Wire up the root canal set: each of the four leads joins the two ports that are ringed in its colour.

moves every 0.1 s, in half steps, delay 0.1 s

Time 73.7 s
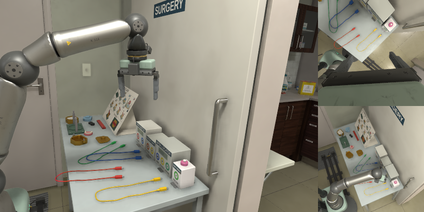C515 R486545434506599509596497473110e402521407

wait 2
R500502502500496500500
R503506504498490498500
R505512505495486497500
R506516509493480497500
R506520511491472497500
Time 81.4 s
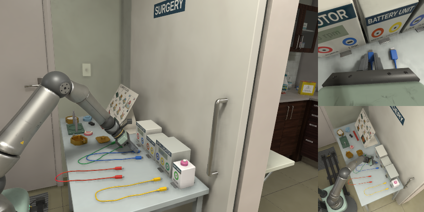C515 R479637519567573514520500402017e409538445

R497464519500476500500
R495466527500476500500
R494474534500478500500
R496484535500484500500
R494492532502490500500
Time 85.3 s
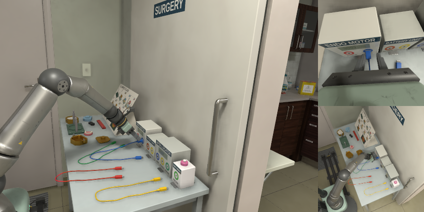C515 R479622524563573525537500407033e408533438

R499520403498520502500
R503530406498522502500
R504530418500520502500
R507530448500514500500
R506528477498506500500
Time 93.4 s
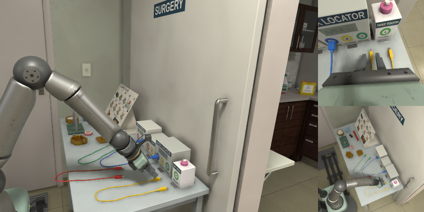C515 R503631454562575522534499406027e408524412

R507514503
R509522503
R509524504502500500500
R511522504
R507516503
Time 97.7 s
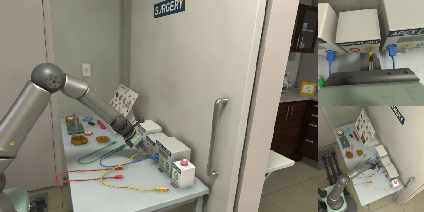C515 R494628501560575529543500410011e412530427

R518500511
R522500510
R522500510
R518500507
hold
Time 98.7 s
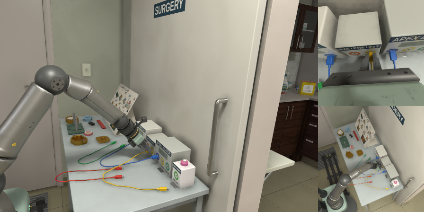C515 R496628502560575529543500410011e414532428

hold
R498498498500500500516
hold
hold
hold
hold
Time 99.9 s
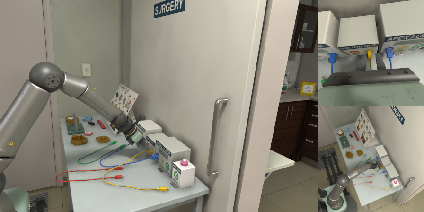C515 R494622497561575527540500408027e408527422

R522506407498514502500
R527516400498516502500
R527514400500516500500
R525514400500516500500
R527514400500516500500
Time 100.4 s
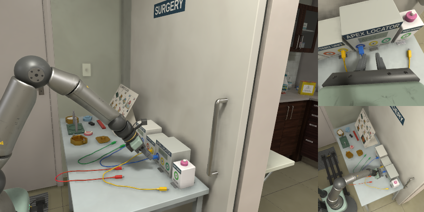C515 R499623470564575517526500403027e405524415

R527514402500516500500
R527514402500516500500
R524514408498516500500
R521516423498514500500
R516522452500510500500
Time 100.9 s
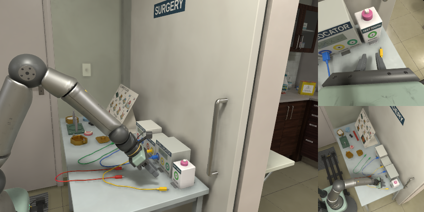C515 R506627444565575507511500401027e406523412

R513524479
R507516495
hold
hold
hold
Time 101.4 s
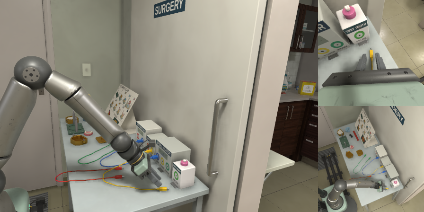C515 R508631439566575506508500400027e408525413

hold
R502506500
R508514501
R513522502500502500500
R514526499
R512520500
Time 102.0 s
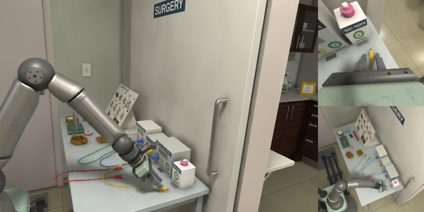C515 R510635439566575505507500400027e412527415

R510514500
R504508501
hold
hold
R500500500500500500473
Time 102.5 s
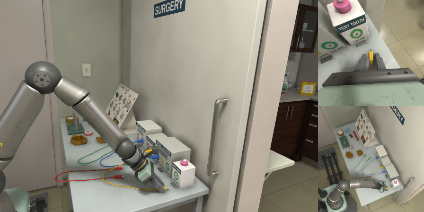C515 R512638439566575505507500400027e414528415

hold
hold
hold
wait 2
R499488504500498500500
R497474515500494500500
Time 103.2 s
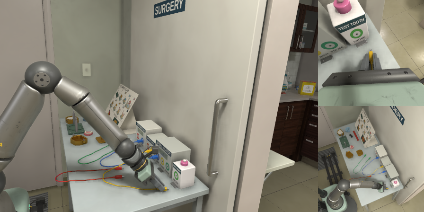C515 R512638439566575505507500400011e414528415

R490458532500486500500
R482448548500482500500
R471454566500476500500
R464470580500472500500
R459486587500472500500
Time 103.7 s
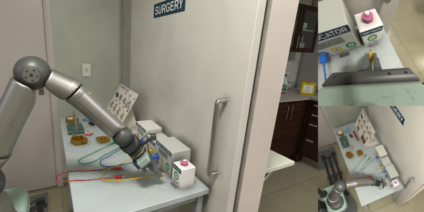C515 R507626452564575516524500403011e407524411

R458496585500474500500
R476506571500480500500
R497512551500486500500
R512514532500490500500
R518512519
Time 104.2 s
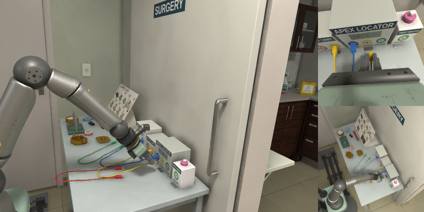C515 R501627471560575528542500409011e410525414

R514506510
hold
hold
hold
hold
R507500503500498500500
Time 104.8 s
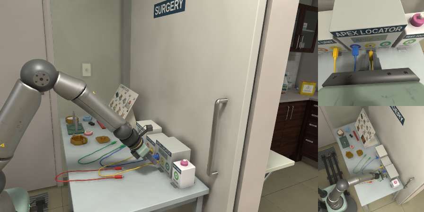C515 R503628473560575528543500410011e412526415

R511500506500498502500
R515500505
R515500505
R518500509
R518500509
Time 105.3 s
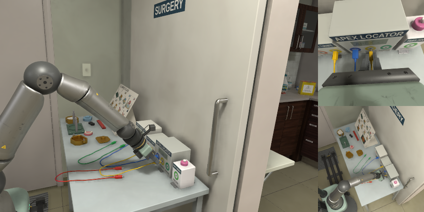C515 R506628474559576529544500410011e415528413

R522500510
R522500510
R518498509
hold
hold
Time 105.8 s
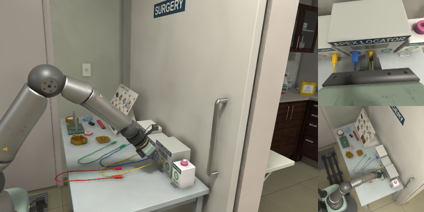C515 R508628476557577528544500410011e419530412

R509498503
R500498498
R498498498
hold
hold
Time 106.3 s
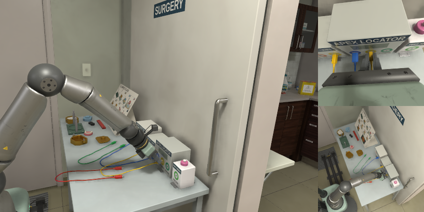C515 R508628475558576529544500410011e417529413

R498498498500500500516
hold
hold
hold
hold
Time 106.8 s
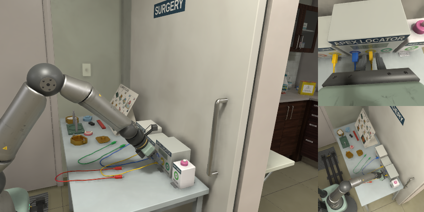C515 R508628475559576529544500410027e417529413

hold
R493488497
R485474497500498500500
R467464508500492498500
R448464530500488498500
R437482554500486500500
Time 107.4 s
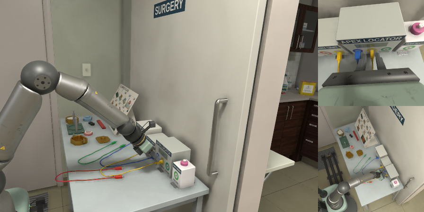C515 R504623476558575530546500411027e414527410

R434504571500484500500
R431512580500484500500
R431510580502484500500
R431512580502484500500
R431514580500484500500
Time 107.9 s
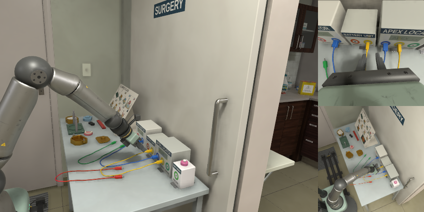C515 R486622495553575539559500419027e407525416

R431514580500484500500
R431512578500484500500
R431510578500482500500
R433512577502482500500
R438512572502484500500
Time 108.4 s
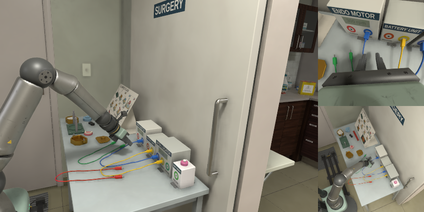C515 R465626519546575548572500431027e405527428

R446514563500486500500
R471520542500490500500
R488522523
R497514509500498500500
hold
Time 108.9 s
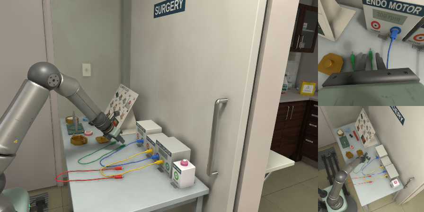C515 R455631532542575552578500438027e405530435

hold
hold
hold
R502508502
R505514505
R506522509
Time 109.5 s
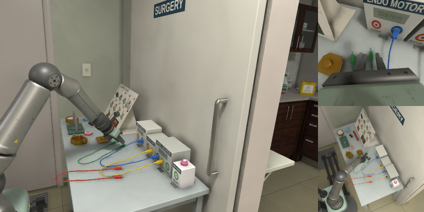C515 R456632532541575552579500438027e406531436

R508524509
R507522507
R505516505502498500500
R503508504
R500504500500500500500
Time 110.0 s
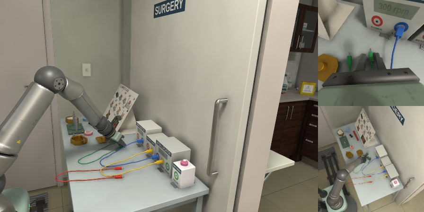C515 R457638534541574553579500439027e408534440

R500500500
R500500500500500500473
hold
hold
hold
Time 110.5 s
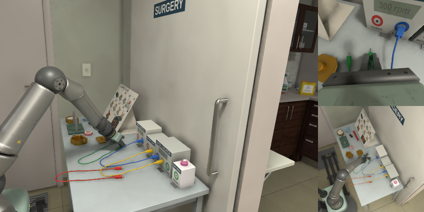C515 R457638534541574553579500439011e408534440

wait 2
R503488495500502500500
R510470488500504500500
R516446477500506500500
R523430469500510500500
R531424456500512500500
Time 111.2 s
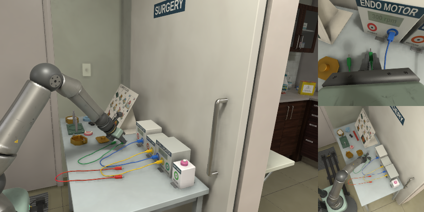C515 R461627529544574551576500435011e406529433

R537426445498512500500
R544446431498514500500
R551468420500514500500
R553486413500514500500
R553496409500514500500
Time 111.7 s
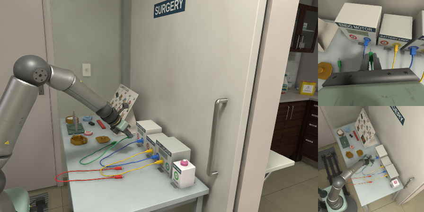C515 R473614509550574545567500425011e403523417

R553500409500512500500
R553500409500512500500
R553500409500514500500
R553500409500514500500
R553500409498512500500
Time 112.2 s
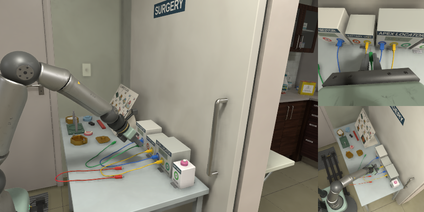C515 R486614486555574539558501418011e402521409

R553502411498512500500
R550504416500514500500
R547506424500514500500
R545518445500510498500
R541532468500506498500
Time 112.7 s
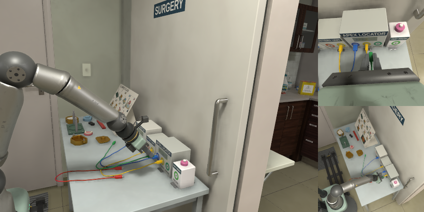C515 R500615463559574532547500412011e404521401

R535542492500504500500
R531546503500504500500
R524540508500504500500
R518528507
R509514503
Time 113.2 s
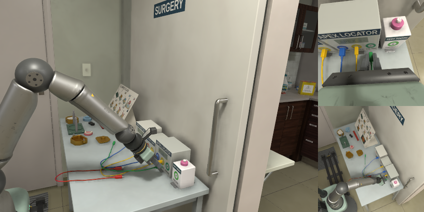C515 R509627462560574529544500410011e413526410

hold
R500500500
hold
hold
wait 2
R505500503
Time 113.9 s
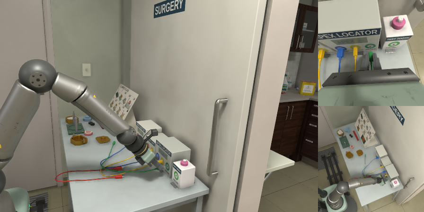C515 R509628462560574529544500410011e413526410

R511500506
R516500507
R516498507
R518500507500500500500
R520500509
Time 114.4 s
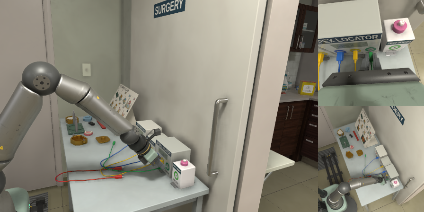C515 R513628464560575529544500410011e417528409

R520500509
R520500511
R518498509
hold
hold
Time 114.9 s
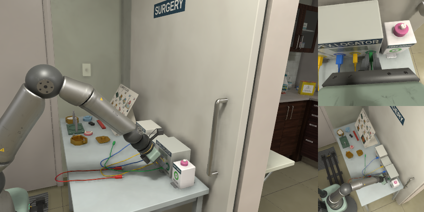C515 R514628464559576528543500410011e420530408

R507498503
R500498498
R498498498502500498500
hold
hold
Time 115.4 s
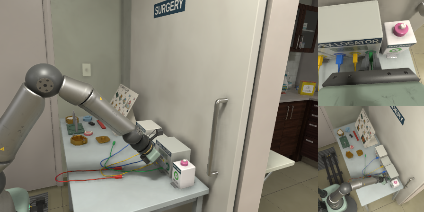C515 R514628464560575529544500410011e418529409

R498498498500500500516
hold
hold
hold
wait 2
R493486497500498500500
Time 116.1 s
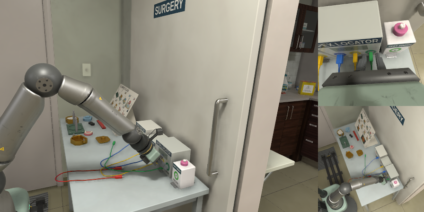C515 R514628464560575529544500410027e418529409

R483472497500494500500
R469464506500488500500
R456466524500482500500
R442482549500476500500
R436500571500470500500
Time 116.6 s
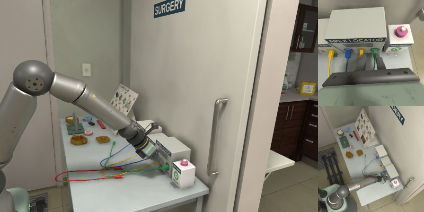C515 R507621466557575534551500414027e414526401

R431508581500466500500
R427510582500466500500
R426510585500466500500
R426510586502466500500
R426510585502466502500
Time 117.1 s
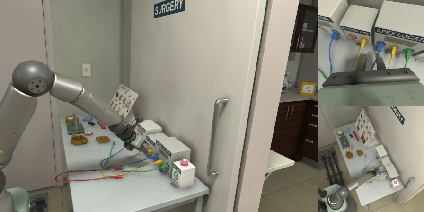C515 R486622491543574551577500436027e417528401

R425510583500466502500
R427510582500468500500
R425508583500468500500
R423510583500466500500e555542512
R427510580502466500500e560550516
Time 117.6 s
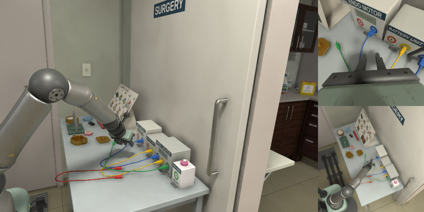C515 R465625514524575562593500464027e428536405

R427508582502468500500e556552527
R425508579500468500500e561562532
R437510568500470502500e556564530
R451512554500474502500e542556531
R468518536500482500500e533548525
